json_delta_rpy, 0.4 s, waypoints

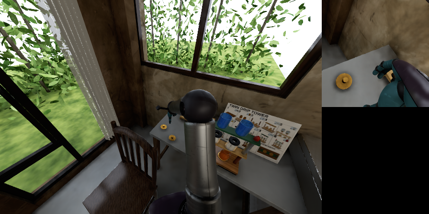R 642 -23 914, -1 0 -100, 97 -26 -1, 69, tips 15 5 125, 24 89 125, 6 89 125, -10 41 66, -21 39 60. Base. Camera 28 142 1529, 78 -11 -62, -14 -99 0

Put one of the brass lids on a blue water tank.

{"arm": {"position": {"x": 43.1, "y": 44.9, "z": -78.2}, "rotation": {"roll": -0.1, "pitch": -0.4, "yaw": 3.1}, "grip": 0.73, "thumb": {"thumb_x": 0.0, "thumb_y": -0.6, "thumb_z": 0.0}, "index": {"index_x": 0.0, "index_y": 0.5, "index_z": 0.0}, "middle": {"middle_x": 0.0, "middle_y": 0.9, "middle_z": 0.0}, "ring": {"ring_x": 0.0, "ring_y": 0.1, "ring_z": -0.3}, "little": {"little_x": 0.2, "little_y": 0.0, "little_z": 0.1}}, "base": {"forward": 0.2, "left": -0.1, "turn_left": 0.0}}
